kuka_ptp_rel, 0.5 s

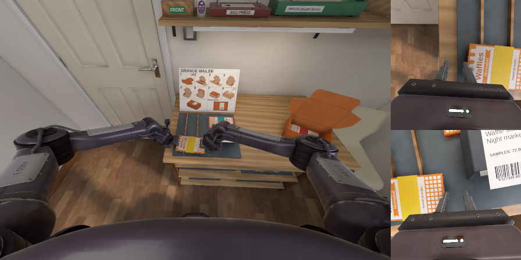R joints 59 27 -87 86 -59 -49 144, 533 -87 36, 43 -7 -90, -15 -99 1, 33. L joints 69 37 -100 88 -44 -32 122, 566 140 38, 44 -5 -90, -13 -99 -1, 34. Torso joints 802. Base. Head 0 52. Camera 132 0 707, 62 0 -79, 0 -100 0

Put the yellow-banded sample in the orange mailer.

R: PTP_REL {A1 0.99, A2 0.49, A3 2.97, A4 2.72, A5 -6.19, A6 -0.40, A7 3.64}
R: GRIP(35.0)
L: PTP_REL {A1 2.81, A2 1.17, A3 0.63, A4 3.28, A5 -3.99, A6 0.20, A7 3.12}
L: GRIP(34.9)
